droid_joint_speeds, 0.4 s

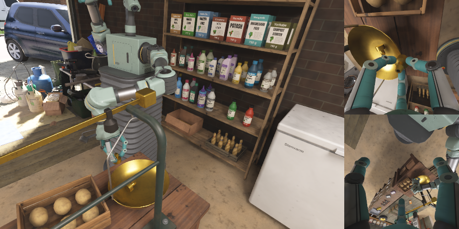R joints 159 -4 -108 52 -89 156 84, 311 39 691, 0 0 -100, 0 100 0, 142, tips 0 -82 147, 71 41 147, -71 41 147. L joints 82 48 -92 82 -146 111 -81, 556 414 140, 1 31 -95, 18 -94 -31, 27, tips 0 19 146, 19 -11 146, -20 -11 145. Torso joints 403. Camera 949 890 656, -76 -45 -46, -54 84 8

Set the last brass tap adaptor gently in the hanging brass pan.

[0.00, 0.00, -0.01, 0.00, 0.00, 0.01, -0.02, 0.00, 0.000, 0.000, 0.000, 0.000, 0.000, 0.000, 0.000, 0.000, 0.000, -0.16, 0.25, 0.11, -0.15, -0.02, -0.17, -0.13, 0.92, 0.000, 0.012, 0.007, 0.015, -0.009, 0.010, -0.016, -0.007, 0.012, -0.001]
